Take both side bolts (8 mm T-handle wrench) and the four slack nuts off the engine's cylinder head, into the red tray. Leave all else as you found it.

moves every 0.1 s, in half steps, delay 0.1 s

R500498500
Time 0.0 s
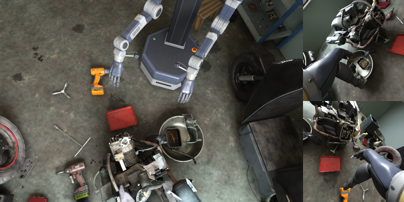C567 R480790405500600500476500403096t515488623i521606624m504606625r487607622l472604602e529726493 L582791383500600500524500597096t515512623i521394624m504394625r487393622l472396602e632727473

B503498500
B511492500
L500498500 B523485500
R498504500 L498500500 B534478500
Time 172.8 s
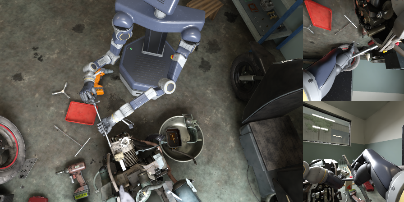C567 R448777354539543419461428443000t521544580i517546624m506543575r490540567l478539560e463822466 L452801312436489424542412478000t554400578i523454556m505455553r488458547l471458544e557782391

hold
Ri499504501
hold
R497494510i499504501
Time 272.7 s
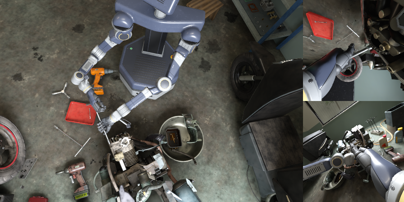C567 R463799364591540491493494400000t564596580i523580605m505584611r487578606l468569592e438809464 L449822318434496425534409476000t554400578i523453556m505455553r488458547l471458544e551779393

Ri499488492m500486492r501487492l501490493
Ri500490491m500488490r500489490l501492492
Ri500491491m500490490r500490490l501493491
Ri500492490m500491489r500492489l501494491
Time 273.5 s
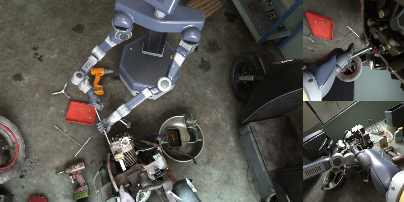C567 R463799364591540491493494400000t564596580i522555581m505555585r488552580l471549569e438809464 L449822318434495425534409476000t554400578i523453556m505455553r488458547l471458544e551779393

Ri500497493r500497493
Ri500501500m500501500r500501500l501500500
Rt498501499i500500499m500500499r500500499l501500500
Rt497501499i500500499r500500499
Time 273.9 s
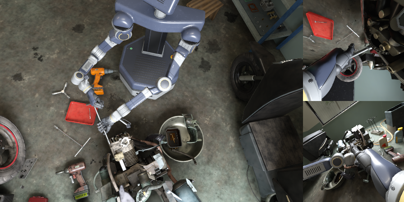C567 R463799364591540491493494400000t564596580i522550571m505550574r488547570l471545561e438809464 L449822318434495425534409476000t554400578i523453556m505455553r488458547l471458544e551779393

Rt496502499m500500498r500500499l499500500
Rt494502499i500500498m500500498r500500498l499500499
Rt495502499m500500498
Rt496502499i500500498m500500498
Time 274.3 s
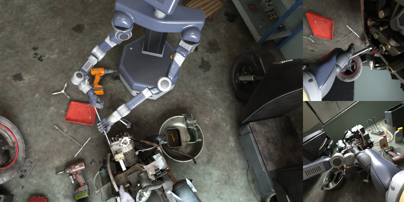C567 R463799364591540491493494400000t559598579i522550570m505550573r488547569l471545561e438809464 L449822318434496425534409476000t554400578i523453556m505455553r488458547l471458544e551779393

Ri500500498m500500498r500500498l500500499
Rr500500499
Rt502499501i500500498m500500498r500500499
Rt505498501i500500498m500500498r500500498
Rt507497502i500500498m500500497l500500499
Ri500500497m500500497r500500498
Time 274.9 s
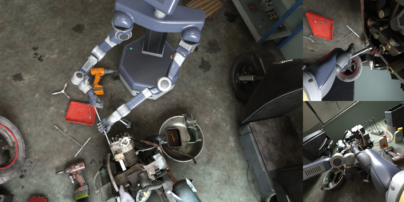C567 R463799364591541491493494400000t560598579i522549566m505550568r488547565l471545560e438809464 L449822318434495425534409476000t554400578i523453556m505455553r488458547l471458544e551779393

Rm500500497r500500498
Ri501501496m500501496r500500496l500500498
Ri501501496m500501496
R502500500498498500500i500501496m500501496r500501497l500500498
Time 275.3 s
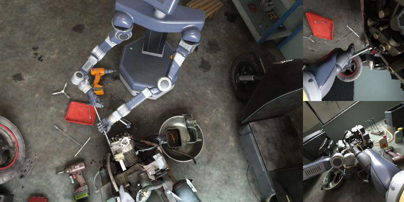C567 R463799364591541491493494400000t565596580i523549562m505550565r488547561l471545558e438809465 L449822318434495425534409476000t554400578i523453556m505455553r488458547l471458544e551779393

R502506502493492511500i500501496m500501496r500501497l500500498
R501512506489488523500i500501496m500501496r500501497
R503516506487484529500i500501496m500501495r500501497l500500498
R502516504487484531500i500501496r500501496
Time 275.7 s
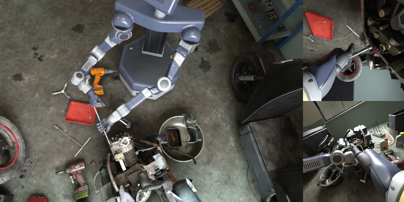C567 R463801365587550494500488401000t565596580i523548560m505549562r488547559l471545556e437809464 L448822318434495425534409476000t554400578i523453556m505455553r488458547l471458544e550779393

R500516504486484533500m500501495
R499512506485482530500t498501500i500501496r499501497l500501498
R500508504487486523500m500502495r499501497
R502502502493492513500m500502496
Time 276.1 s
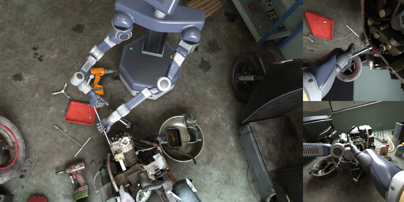C567 R463805366576565497513480403000t566595580i523547558m505547558r488545558l472542557e435807463 L448822318435495425534409476000t554400578i523453556m505455553r488458547l471458544e550779393

R502500502m500502495r500502496
hold
Rm500502496
Rm500502496r499503496
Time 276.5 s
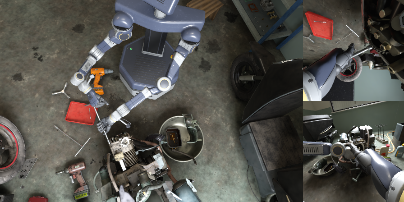C567 R463806366575566497514480403000t566595580i523547557m505546555r488544557l472542557e435807462 L448822318434495425534409476000t554400578i523453556m505455553r488458547l471458544e550779393

R502498502495494511500
R502500502492492515500
R500504502490490519500
R500506504487486525500e484486498 L504492500
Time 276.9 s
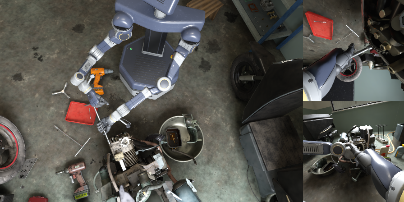C567 R462806366574567497515480403000t566595580i523547557m505545553r488543557l472542558e435807462 L448822318434495425534409476000t554400578i523453556m505455553r488458547l471458544e550779393

R499510506485484530500
R499512506484482534500r499503495 L504490500
R501512506482480538500 L504488498
R501514506481478540500t497501500
